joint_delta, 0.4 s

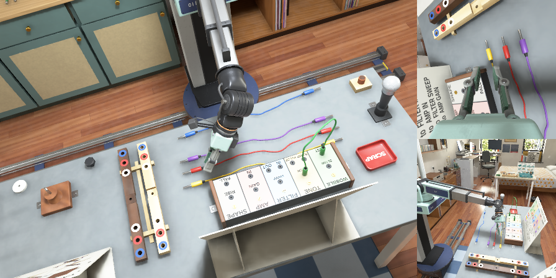R joints 6 84 121 133 -32 -71 -69, 799 -193 895, 19 -53 -83, -91 23 -35, 26. Torso joints 667. Base. Camera 1392 -210 1903, -56 3 -83, 26 96 -14

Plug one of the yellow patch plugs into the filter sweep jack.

R511478521521436447346500 B500500500
